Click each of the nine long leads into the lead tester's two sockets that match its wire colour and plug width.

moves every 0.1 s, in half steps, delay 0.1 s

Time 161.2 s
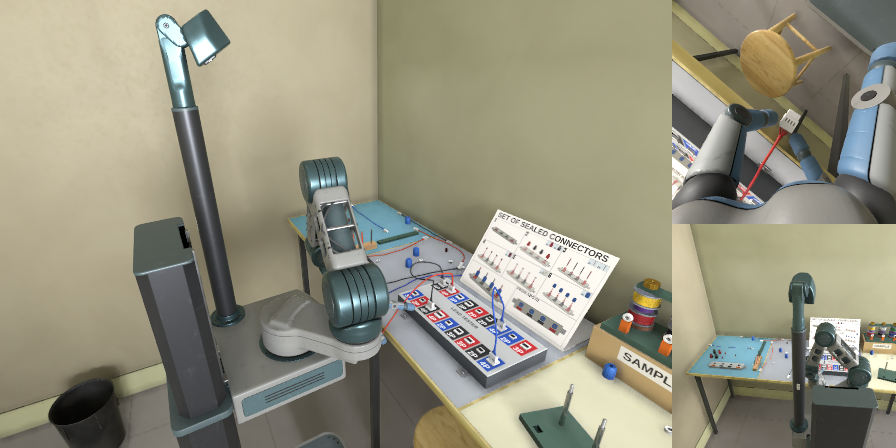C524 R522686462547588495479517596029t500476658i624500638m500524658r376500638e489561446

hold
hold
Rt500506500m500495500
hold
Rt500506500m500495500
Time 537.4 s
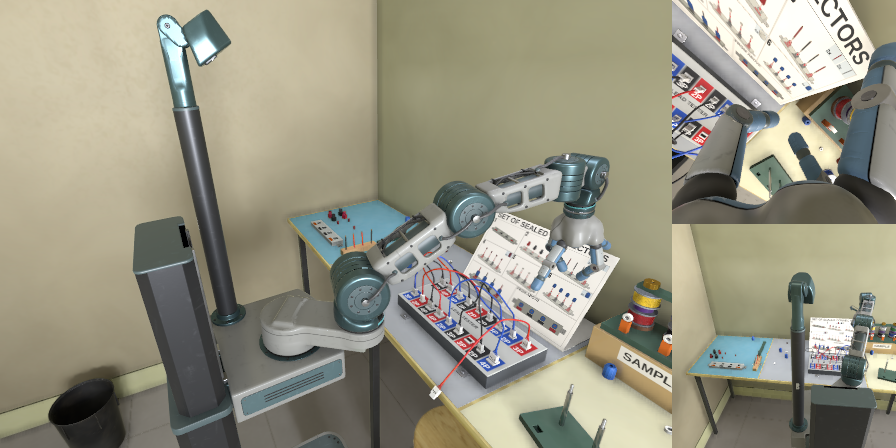C524 R638624441516598507543500410025t500478657i624500638m500522657r376500638e560571419

Re495484509
R498500499500496500500
R489498496500488500500e488482498
R476496489497476501500e481478488
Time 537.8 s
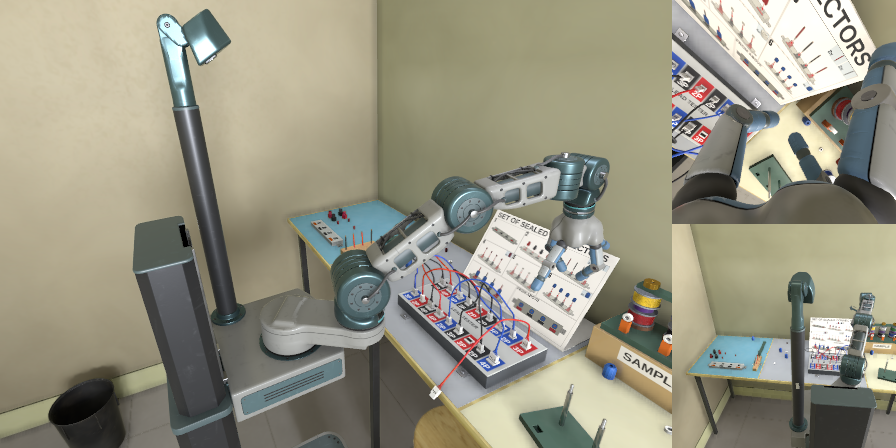C524 R637624440515599508546500411025t500478657i624500638m500522657r376500638e558568419

R463494486495462502500
R451494482492450505500
R439492475489438507500
R433490474486430508500e461486468
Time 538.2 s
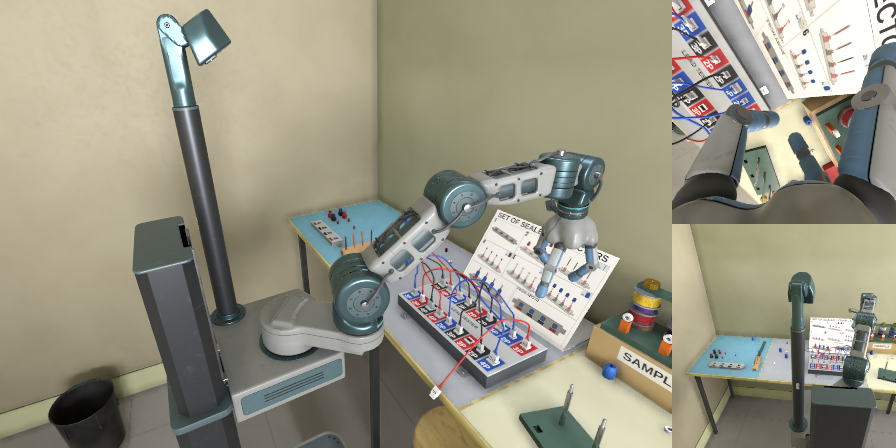C524 R628622437510599507574497433025t500478657i624500638m500522657r376500638e552563415

R432490476485432507500e455484483
R436492478482436508500e450468513
R433492479479434509500e450452537
R429494477479428511500
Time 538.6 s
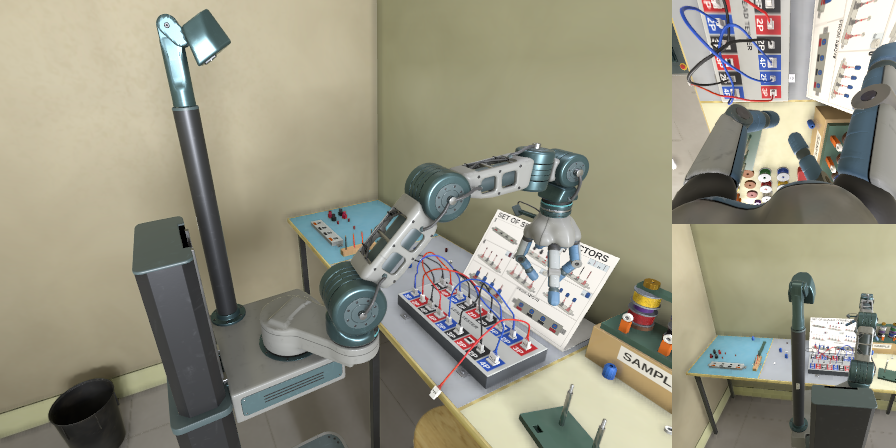C524 R614620431504600498597496477025t500478657i624500638m500522657r376500638e542556415

R423496473477424509500
R419498471476420506500
R414500472477418500500
R414502472478418496500
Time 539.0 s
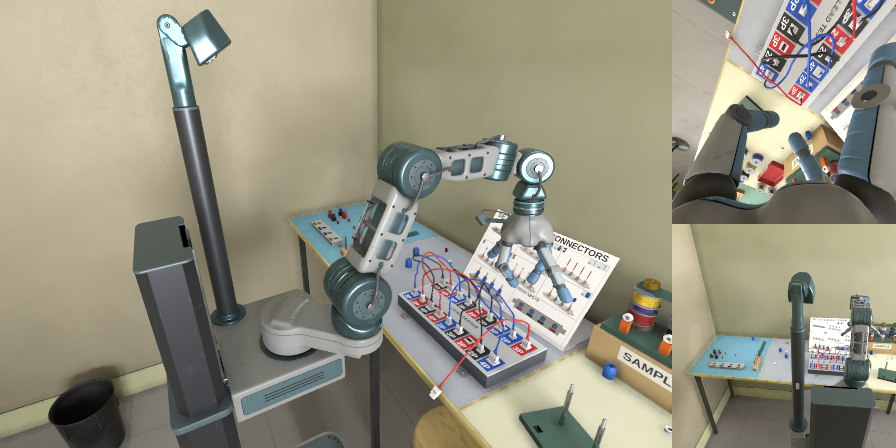C524 R597619425506599485594500534025t500478657i624500638m500522657r376500638e527547416

R414502467479420492500
R416500468483418489500
R416500468486418486500
R414500467489420485500
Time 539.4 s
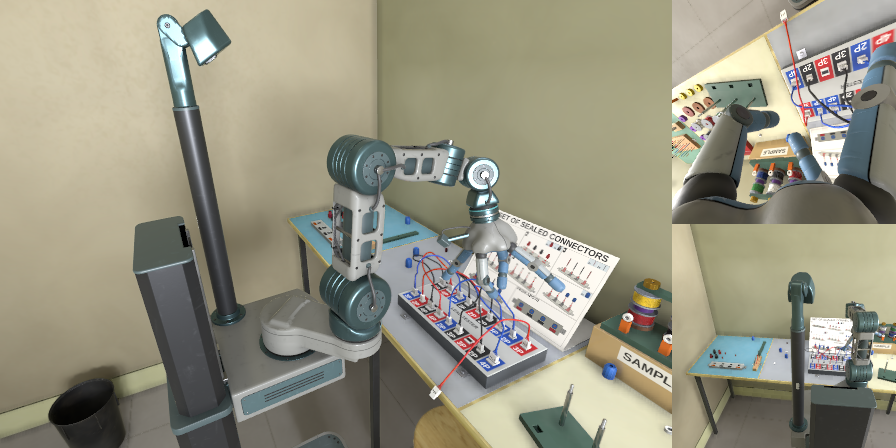C524 R580619419526595481558500582025t500478657i624500638m500522657r376500638e502542401

R415502465490420486500e384518377
R415504464493420485500e385528364
R422512464497426484500e385528379
R432526470501436487500e393520416
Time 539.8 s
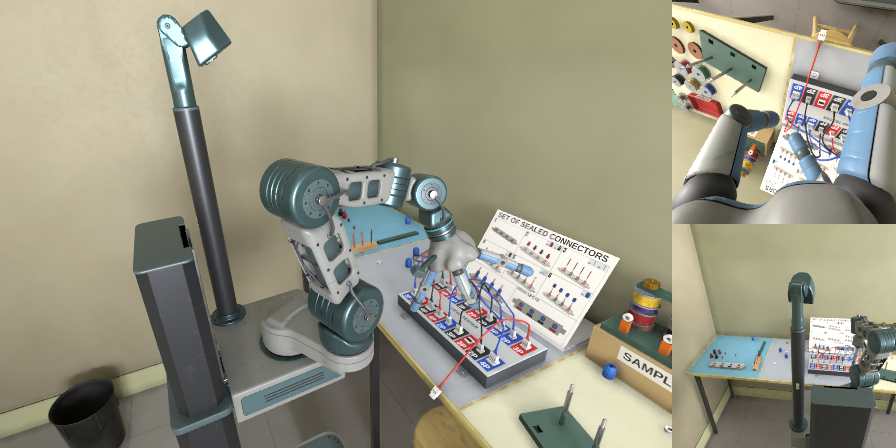C524 R563621411545589497504502600025t500478657i624500638m500522657r376500638e477547375

R443536476500444489500e396506458
R454560480501454492500e423478505
R466590487504468495500e473458543
R475616493505480498500e524464561
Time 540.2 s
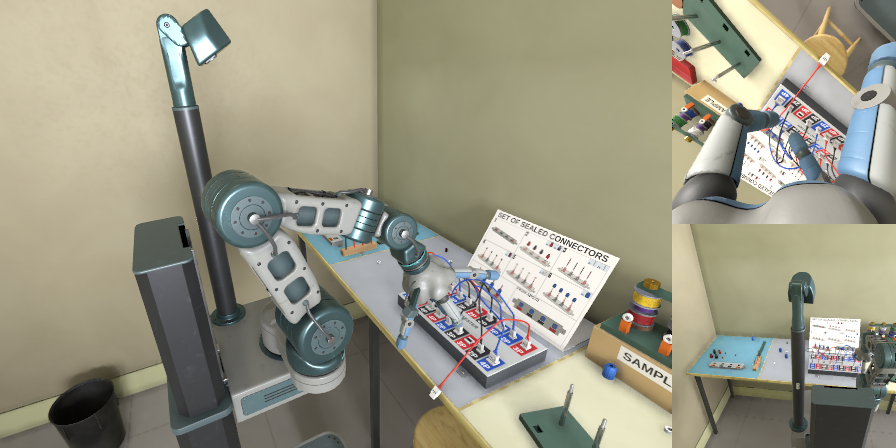C524 R553633408550586513471503596025t500478657i624500638m500522657r376500638e463544373

R484626496505486498500e564484556
R489624496503490499500e585506547
R491614495503492499500e589524536
R493598495503492499500e580536526
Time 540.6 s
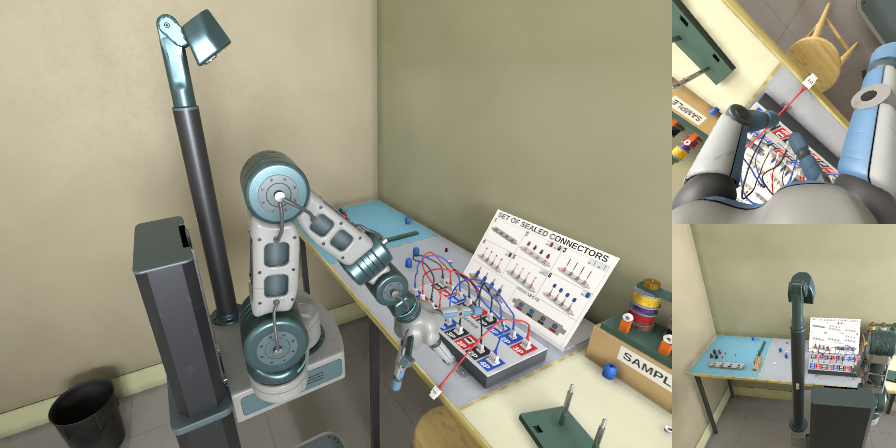C524 R550658407550584519462502592025t500478657i624500638m500522657r376500638e478544383

R494580493503494499500e563536515
R496560494e543536510
R499540497e528526506
R498522499500500500500e516516504
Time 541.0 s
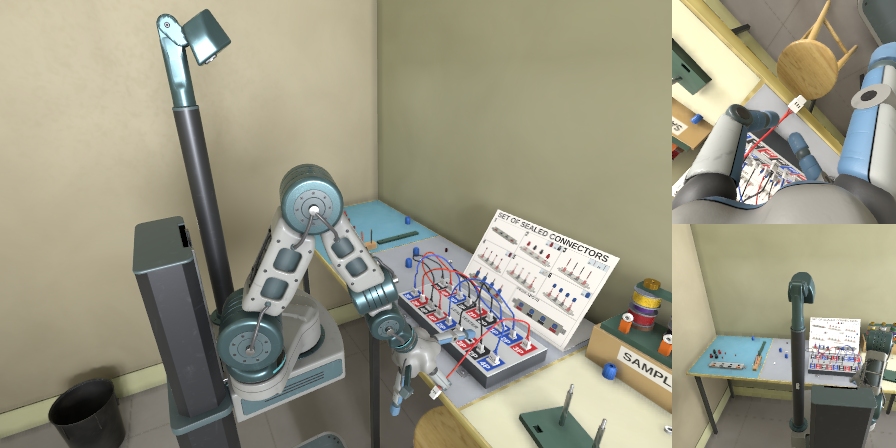C524 R549671407550584521459502591025t500478657i624500638m500522657r376500638e488551386

Re508508501
hold
hold
hold
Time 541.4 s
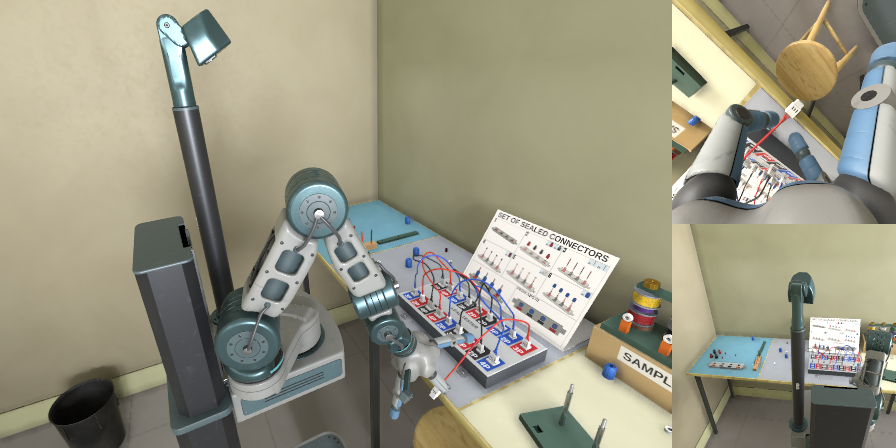C524 R549672406550584521459502591025t500478657i624500638m500522657r376500638e488552386

hold
hold
hold
R503500499
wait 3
R500508500500498500500
R502518501
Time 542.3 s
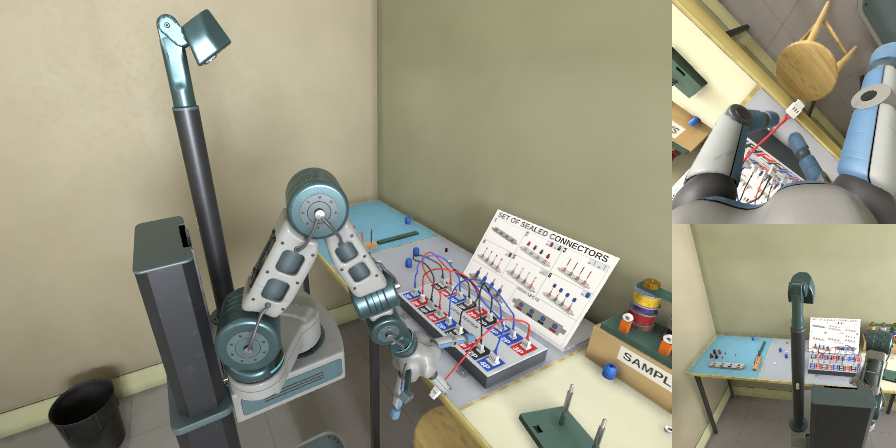C524 R549672406550584521459502591025t500478657i624500638m500522657r376500638e489552386

R502526501
R502528501502500501500
R502526501
R502522501
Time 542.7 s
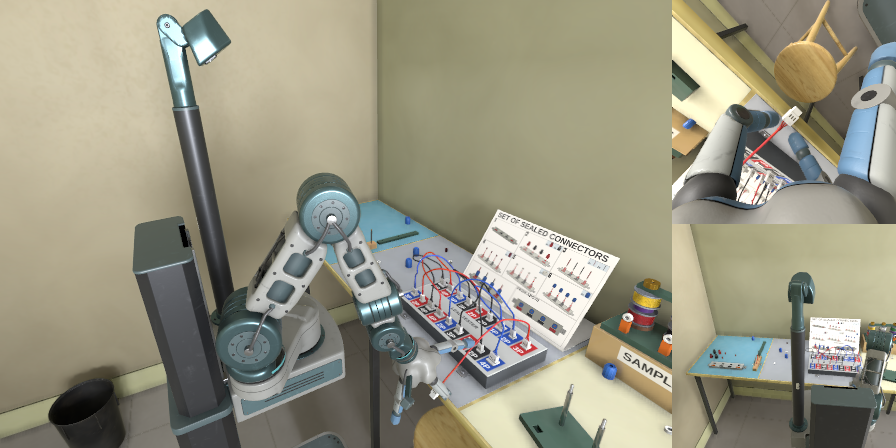C524 R550678406550584522458501591025t500478657i624500638m500522657r376500638e495556386

R500518500t500503499i499500501m500495498r502500502
R500512500t500501500i500500499m500499500r500500501
Rt500503499i499500501m500496498r501500501
Rt500504498i496500504m500493497r506500505
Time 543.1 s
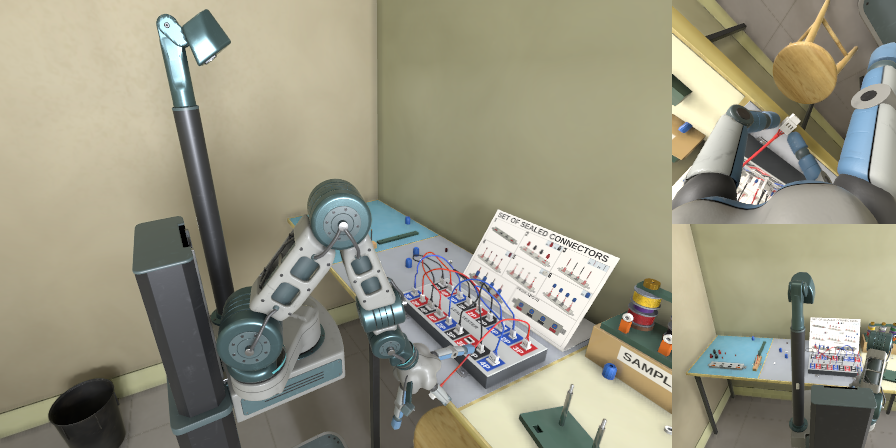C524 R550681406550584522458501591020t500480657i623500638m500520656r376500638e498557386

Rt500506497i493500506m500490495
Rr507500505
Ri493500505m500494497r507500505
Ri493500505r507500505
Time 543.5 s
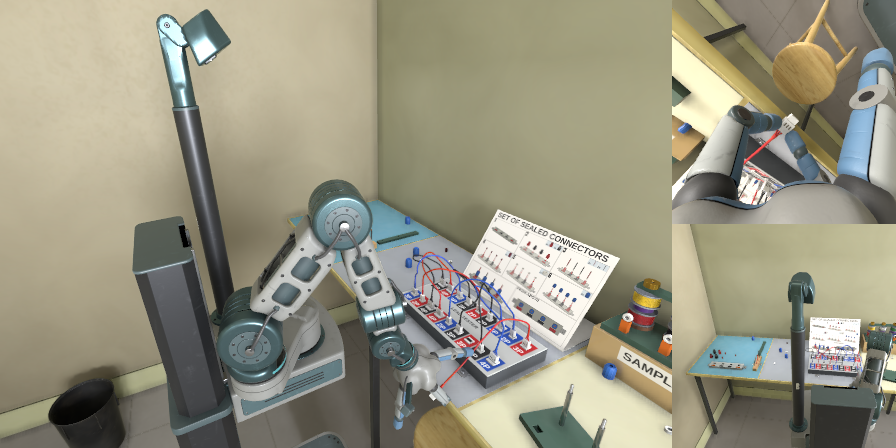C524 R550681406550584522458501591013t500483655i617500644m500515654r383500644e498557386

Ri493500505r507500505
Ri493500505r507500505
R500500500t500503499i493500505m500495498r507500505
R500496500i493500504m500496498r507500504
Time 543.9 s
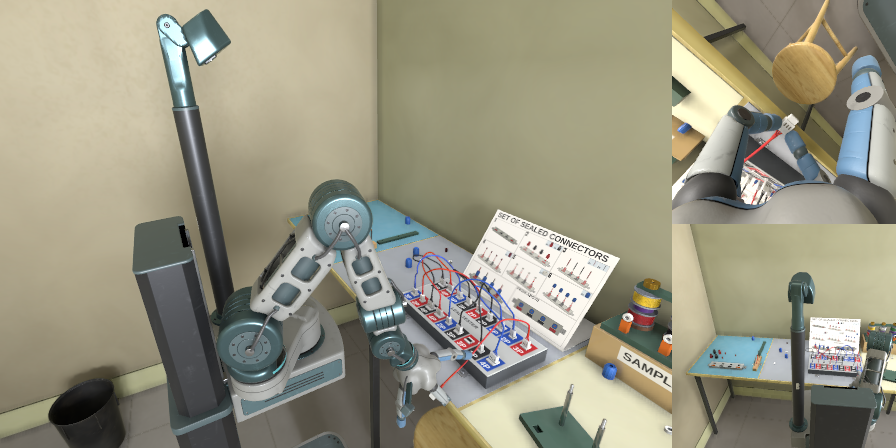C524 R550681407550584522458501591013t500483655i609500650m500515654r391500649e498557386

R500490500t500502500i494500503m500497499r507500504
R500484500498500506500r507500504
R500480500495500509500i495500502r507500503
R502484501495500507500i495500502
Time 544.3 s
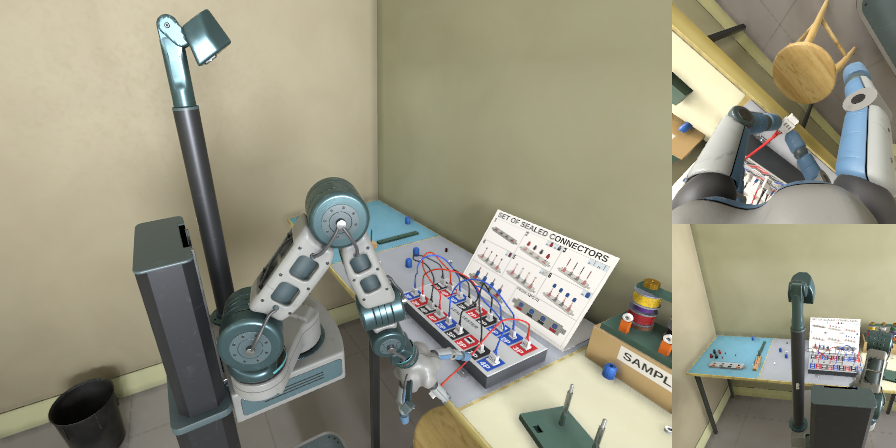C524 R550679406548585521458501591014t500483656i602500654m500515655r399500654e495555386

hold
hold
Rr499500500
Ri501500500
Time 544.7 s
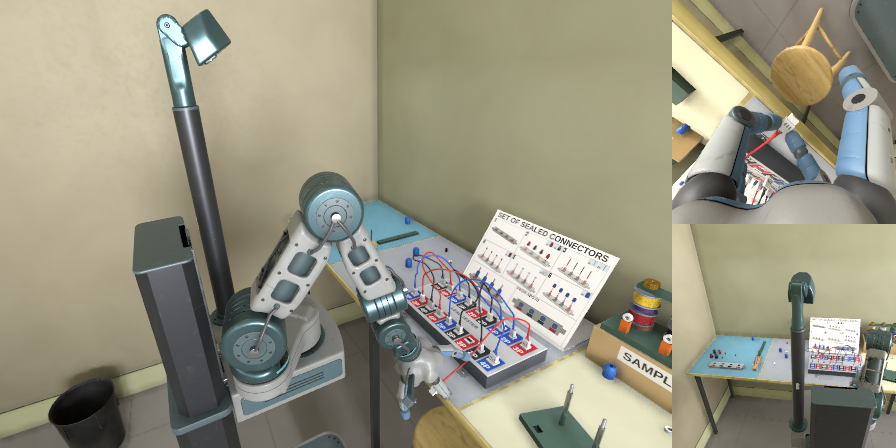C524 R550677406546587520458502591014t500483656i598500655m500515655r403500655e494554387

hold
Rm500497499
R502496501r499500500
R505488504501498503500
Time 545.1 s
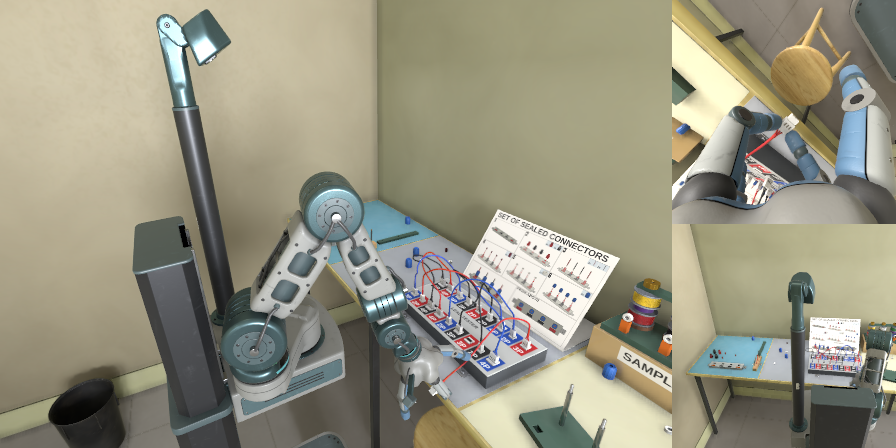C524 R550677407546587520458502591014t500483656i599500655m500516655r402500655e494554387

R507474509500494506500e476488495
R511458515496492509500
R515442523495492513500
R523428530491490518500
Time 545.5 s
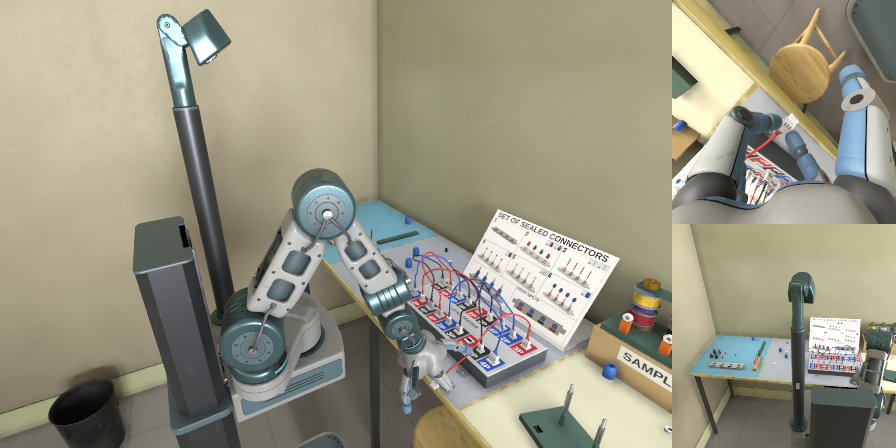C524 R551670409541589521454500589014t500483656i599500655m500516655r401500655e489550386

R530416544487490523500
R533404560485492528500
R530434567486500525500
R521494568492512514500
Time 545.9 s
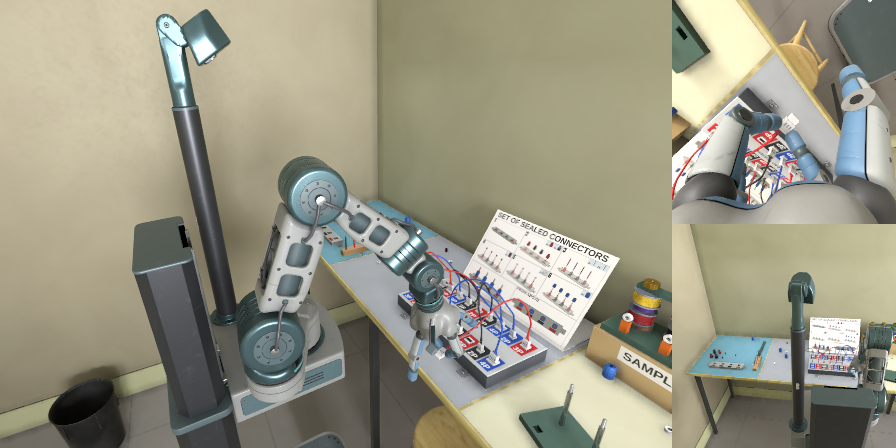C524 R557653419524596515449500586014t500483656i599500655m500516655r401500655e490546388

R515544557498518506500
R519564535501514498500
R527558519502508494500i501500500e538532529
R531540514t500501500m500498500r499500499e533526521
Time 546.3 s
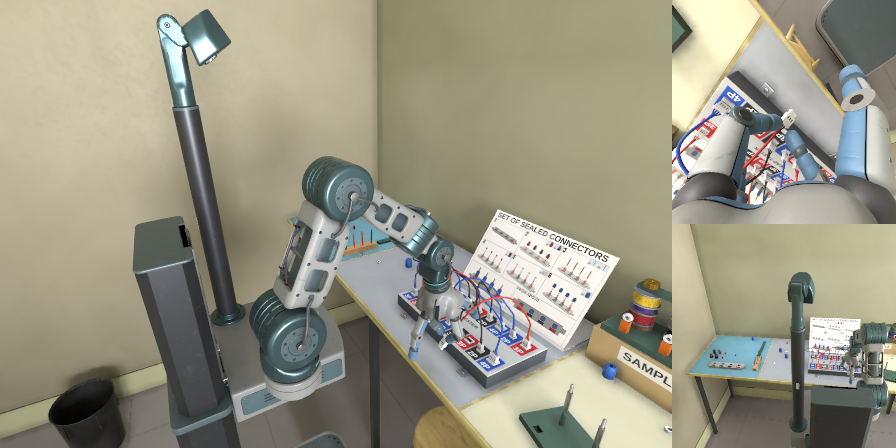C524 R561662428521597510458500591010t500485655i599500655m500513654r401500655e501551396

R525526512t500500502i525500483m500502503r475500483
R516518508501500498500t500500502
Rt500501502m500501503
Rt500504500m500498501
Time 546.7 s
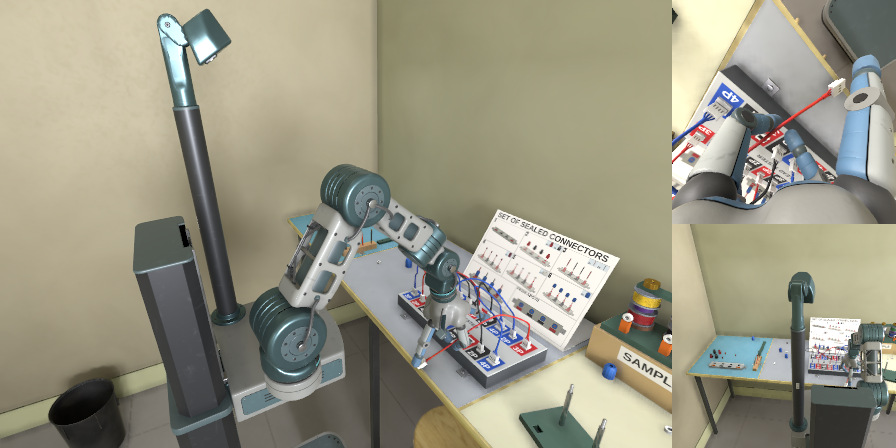C524 R566667431523597511459500591011t500485657i620500642m500515657r380500642e505554398

Rt500505500m500496500
Rt500505500m500495500
Rt500504500m500495500
Rt500505500m500495500
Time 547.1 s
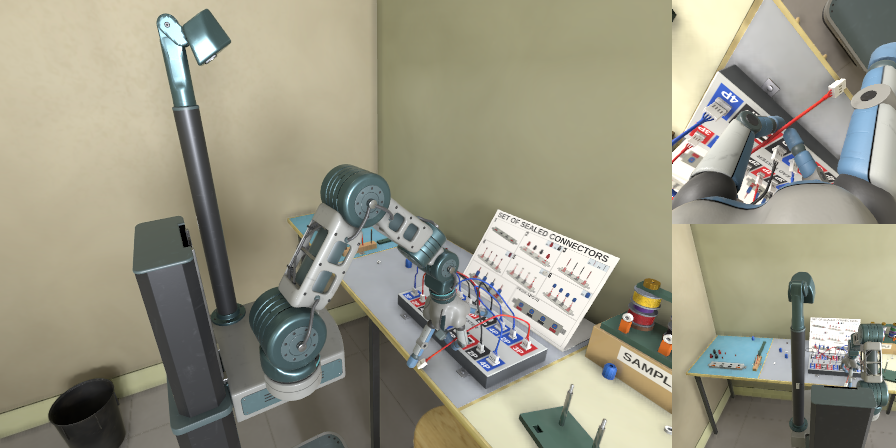C524 R565667431523597511459500591002t500490657i624500638m500511657r376500638e505554398

Rt500505500m500495500
Rt500505500m500495500
Rt500506499m500493499
Rt500504498m500494497
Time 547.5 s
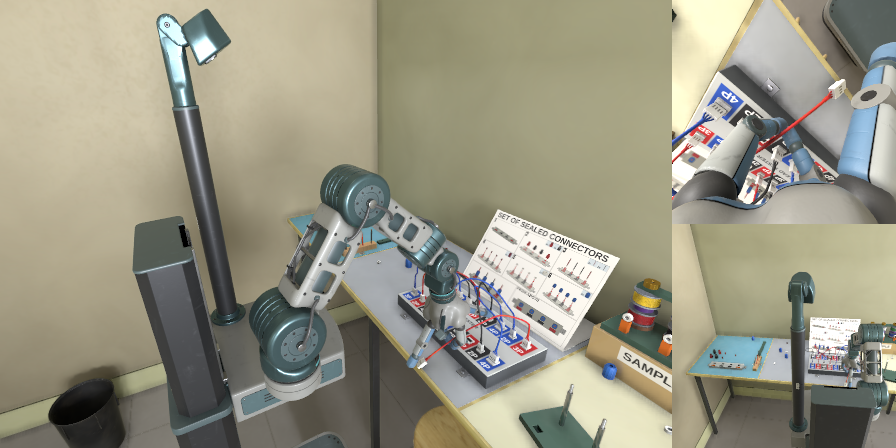C524 R565667431523597511459500591000t500493659i624500638m500509659r376500638e505554398

Rt500508496i498500502m500488494r502500502
Rt500510495i494500505m500486493r506500505
Ri493500506r507500506
Ri493500506r507500506
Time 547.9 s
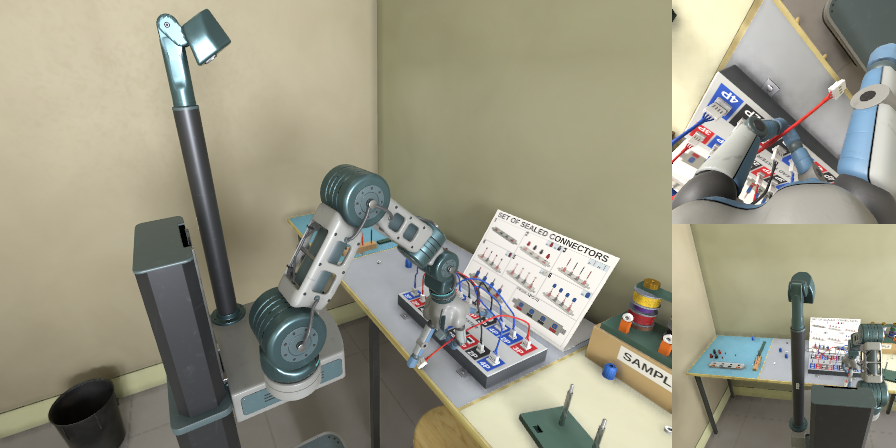C524 R565667431523597511459500591000t500494659i621500641m500508660r380500641e505554398

Ri493500505r507500505
Ri493500505r507500505
Ri493500505m500486492r507500505
Ri493500505r507500505
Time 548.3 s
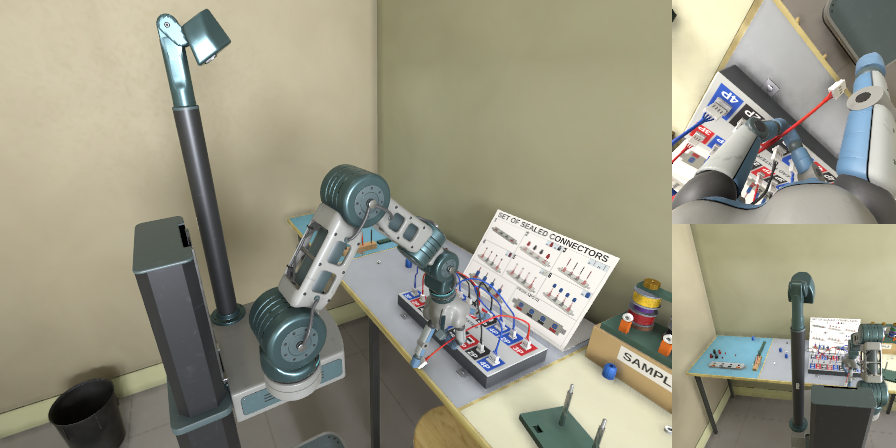C524 R565667431523597511459500591000t500494659i612500648m500508660r388500648e505554398

Ri493500504r506500504
Ri496500502r503500502
Ri498500501
Ri496500502
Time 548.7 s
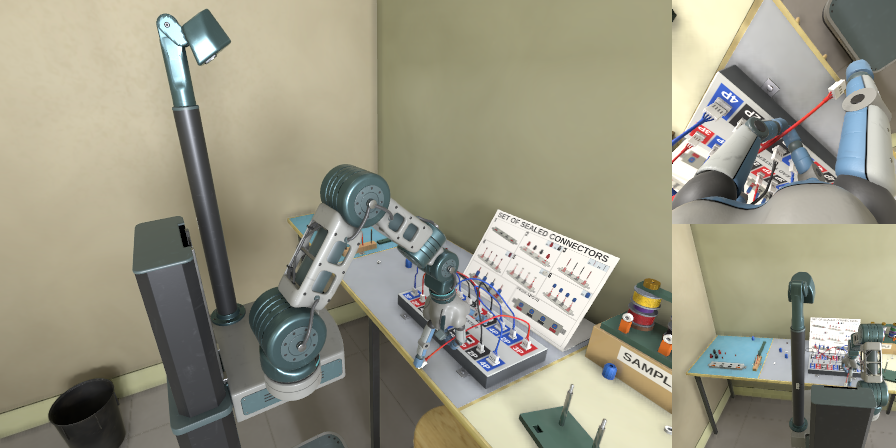C524 R565667431523597511459500591000t500494659i605500652m500508660r394500652e505554398

Ri496500502
hold
Ri497500501
hold
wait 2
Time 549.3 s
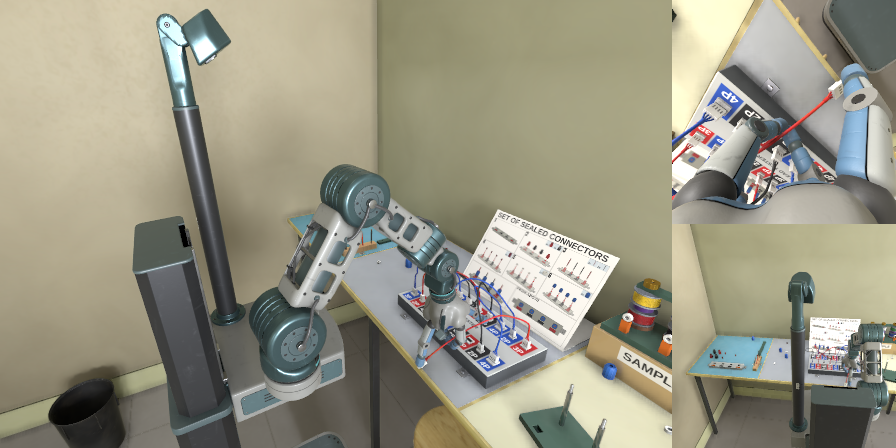C524 R565667431523597511459500591000t500494659i600500654m500508660r394500652e505554398

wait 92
R498498499t500507496i502500499m500489494r498500499
R496496499500502500500t500496498i510500494m500500497r492500494
R490494492499502502500t500486500i519500488m500513498r490500493
R484492485499500504500t500482499i517500489m500517498r486500488
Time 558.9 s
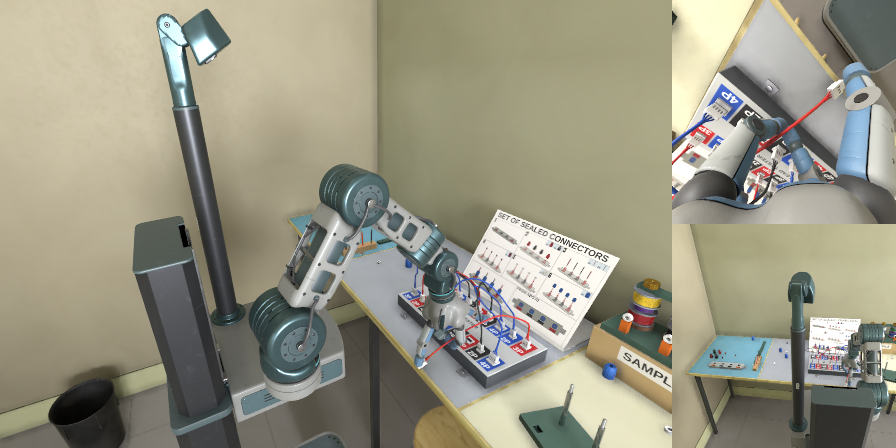C524 R564666430523597510460500591002t500489658i608500649m500510658r387500648e504553398

R477490476499498502500t500485500i512500491
R468490471500496500500t500492499i508500494r492500493
R460492464502494494500i506500495
R454496457504496491500
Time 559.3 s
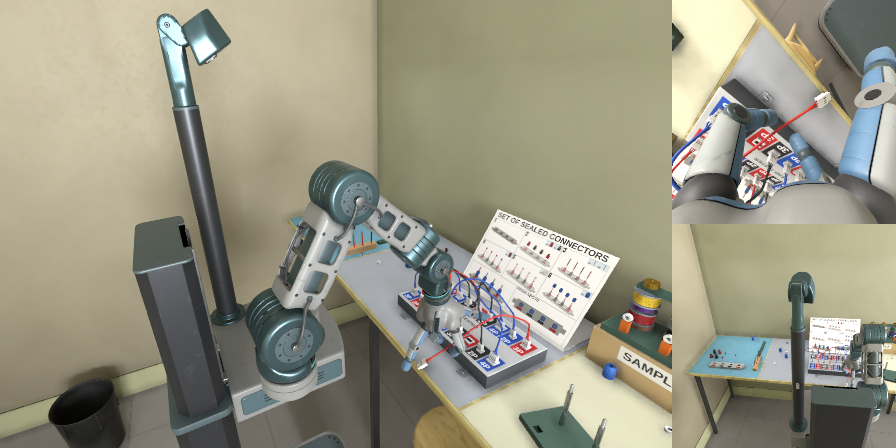C524 R558664424524597511457500590031t500475657i622500640m500525657r377500639e497550394

R451500454508498486500
R449504455510500480500
R451510460510504480500
R456514468508506484500
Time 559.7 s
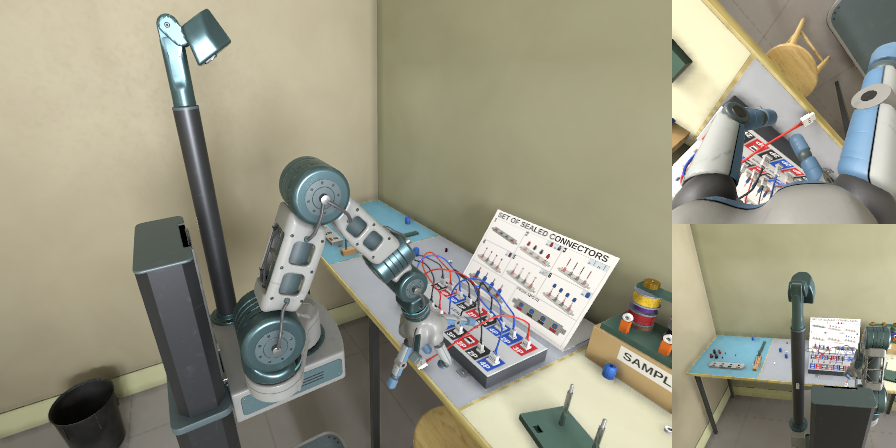C524 R548665415536592517457500590032t500474657i624500638m500525657r376500638e485547388

R469514480505506487500
R481510488504502491500e483504500
hold
R496502499
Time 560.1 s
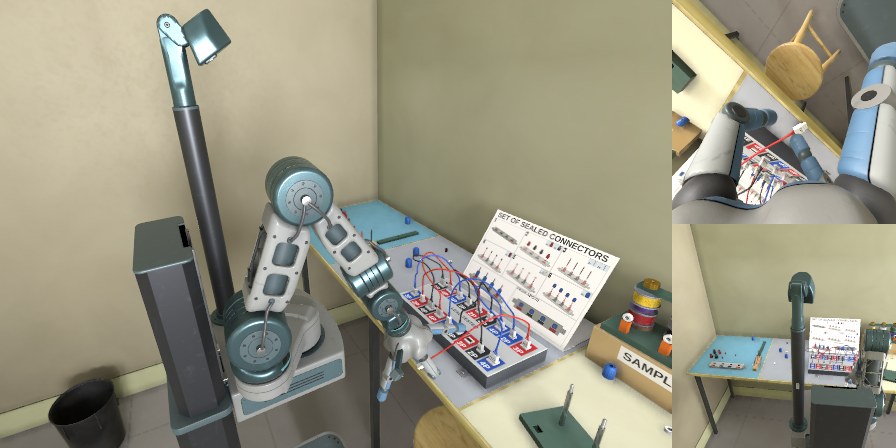C524 R543667412543588519459500591032t500474657i624500638m500525657r376500638e481547388

hold
hold
hold
R503502510501504498500t500502499m500498499
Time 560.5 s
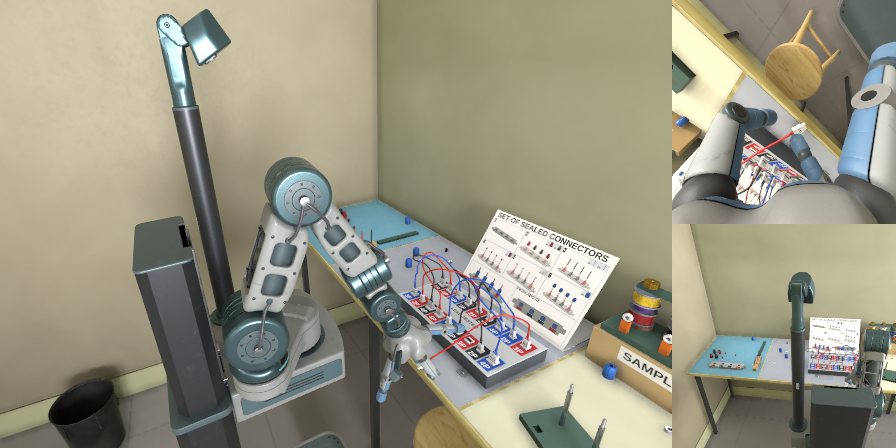C524 R543667412543589519459500591032t500474657i624500638m500525657r376500638e481547388

R505506521501508496500t500505498i497500502m500493497r503500502
R508510535502512494500t500501500i499500500m500499500r501500500
R511512545502516494500t500502499i498500502m500496498r502500502
R512512547503518493500t500503499i495500505m500495498r506500505
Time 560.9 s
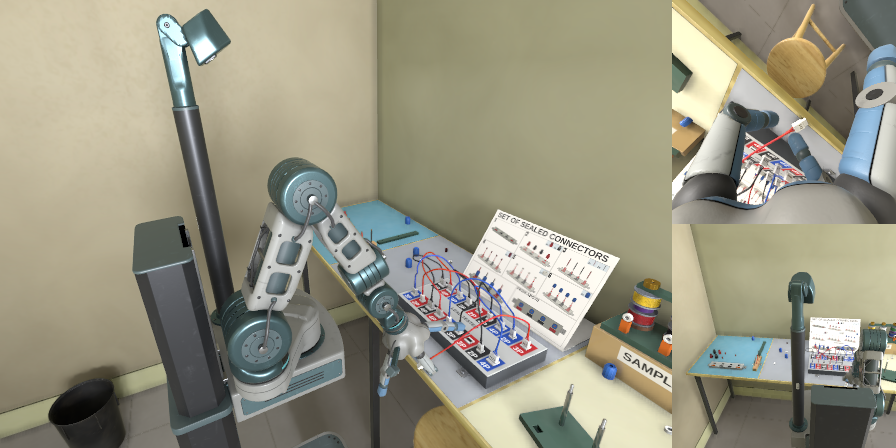C524 R545669418547587516467500594026t500477656i622500639m500522656r378500639e484549393

R509510544503516493500t500500501i502500499m500501502r498500499e516512542
R507508533502512494500t500499501i501500499m500501501r498500499e521506534
R505506521501508498500t500502499i499500500m500497499r503500503e520502525
R502502511t500501500i502500498m500499500r499500499
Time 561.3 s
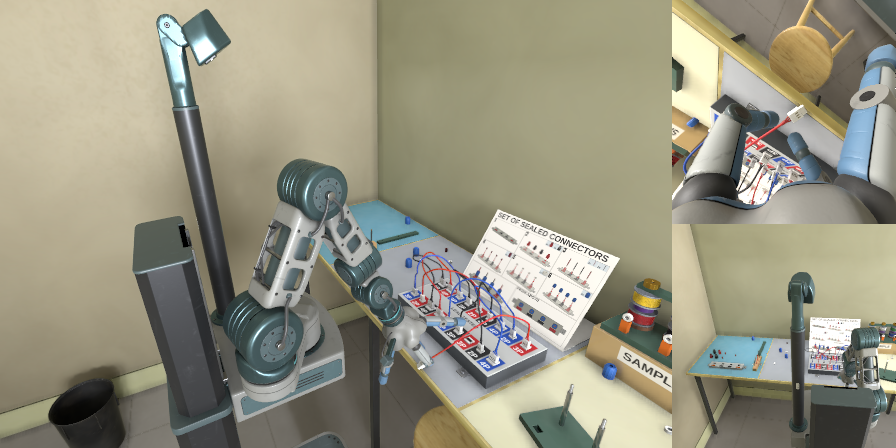C524 R547671425551585513476499597023t500478656i622500640m500520656r378500640e487550400

Rt500503499i498500501m500496499r501500500
Rt500503499i494500505m500496498r503500502
Rt500498501i502500498m500504502r497500497
hold
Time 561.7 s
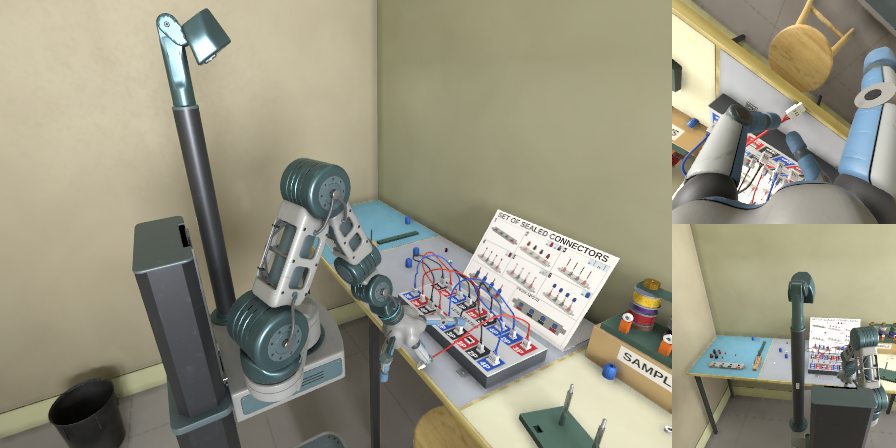C524 R547671426551585513476500597017t500481656i619500643m500517655r380500642e488550401

hold
R500510500
R500522500
R500528500499498497500
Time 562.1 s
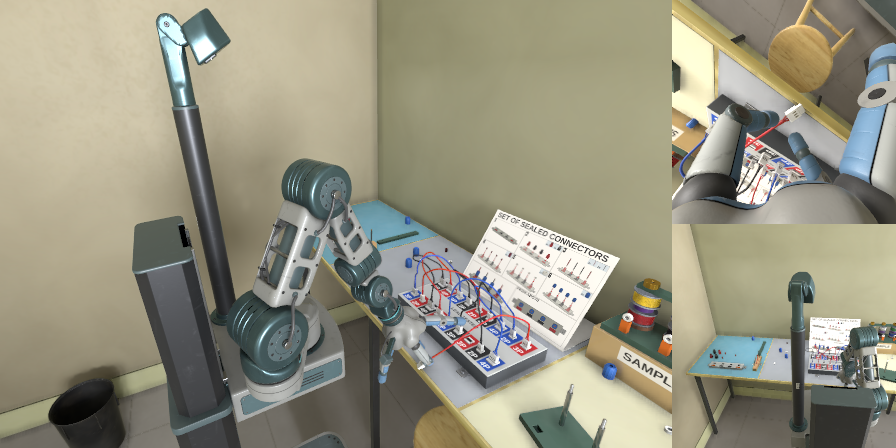C524 R547673426551585513476500597026t500478657i623500638m500522657r376500638e489552402

R500528500
R498524499
R500516500
R500508500
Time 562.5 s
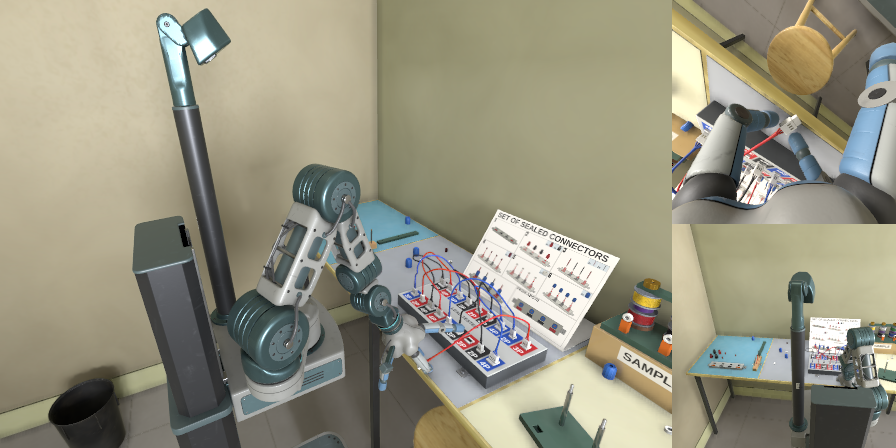C524 R547678426552584513476500597026t500478657i623500638m500522657r376500638e493555406

hold
hold
Rt500504500m500495500
hold
Rt500504500m500495500
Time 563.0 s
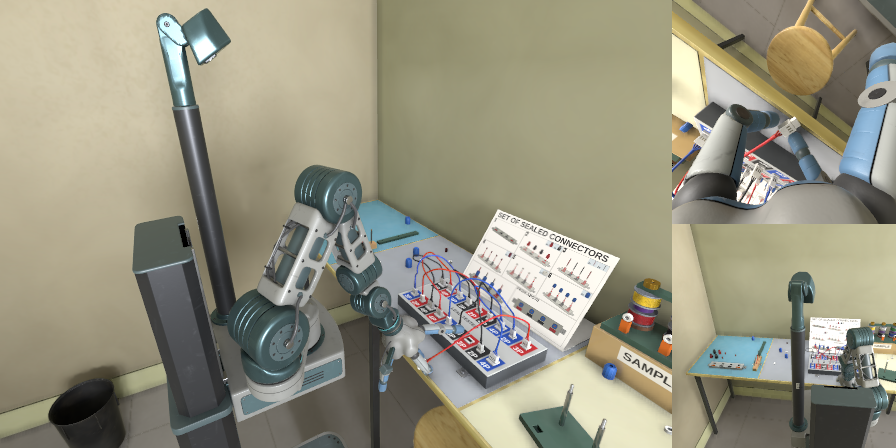C524 R547678426552584513476500597020t500481657i623500638m500519658r376500638e493555406

Rt500504500m500495500
Rt500504500m500495500
Rt500501500m500498499
Rt500503498i499500501m500493496r502500502
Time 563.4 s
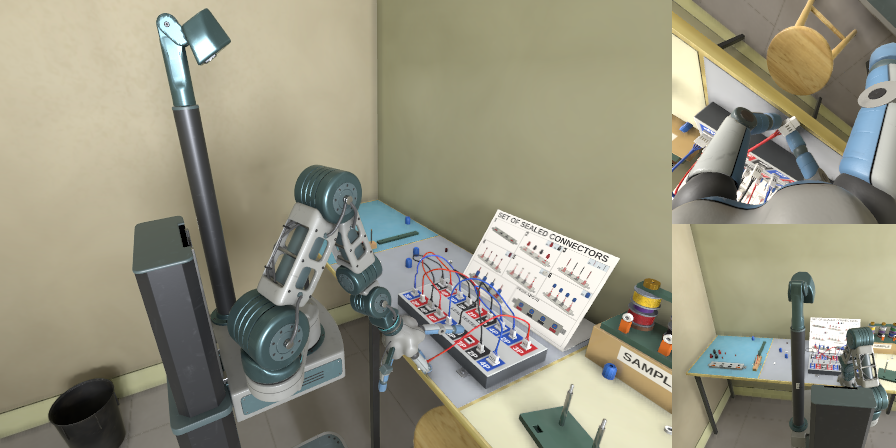C524 R547678426552584513476500597015t500483658i623500638m500517658r376500638e493555406

Rt500506496i496500503m500489493r506500505
Rt500507496i494500505m500488494r507500506
Rt500508496i493500505r507500505
Ri493500505r507500505
